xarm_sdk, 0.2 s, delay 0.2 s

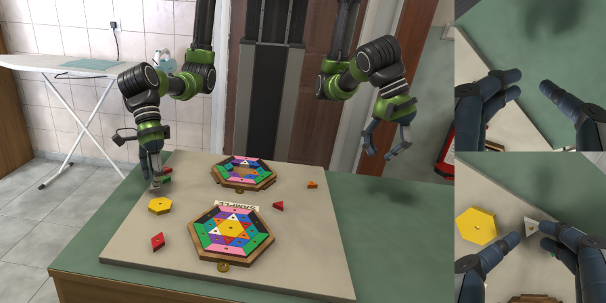R 536 -254 891, -1 0 -100, -79 -61 0, 21, tips 0 -20 146, 12 18 146, -12 18 147. L 422 302 979, 0 -1 -100, 58 81 -1, 21, tips 0 20 145, 12 -19 147, -12 -18 147. Base. Camera 1164 7 1307, -89 -11 -45, -15 99 5
right.set_servo_cartesian([535.7, -254.5, 891.2, 179.8, 0.3, -52.6])
right.set_gripper_position(142)
right.move_thumb(0.0, -19.8, 145.8)
right.move_index(11.5, 18.2, 146.4)
right.move_middle(-11.5, 18.5, 146.9)
left.set_servo_cartesian([421.6, 302.4, 978.5, -179.5, 0.2, 144.4])
left.set_gripper_position(141)
left.move_thumb(0.0, 19.5, 145.4)
left.move_index(11.5, -18.6, 146.5)
left.move_middle(-11.5, -18.3, 147.0)
base.move(0.0, 0.0, 0.0)

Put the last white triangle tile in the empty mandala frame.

right.set_servo_cartesian([536.9, -255.0, 883.2, 180.0, 0.3, -52.6])
right.set_gripper_position(141)
right.move_thumb(0.0, -20.1, 145.8)
right.move_index(11.5, 18.2, 146.7)
right.move_middle(-11.5, 18.8, 147.0)
left.set_servo_cartesian([421.8, 303.1, 978.2, -179.7, 0.0, 144.4])
left.set_gripper_position(142)
left.move_thumb(0.0, 19.4, 145.3)
left.move_index(11.5, -18.4, 146.5)
left.move_middle(-11.5, -18.2, 147.0)
base.move(0.0, 0.1, 0.0)
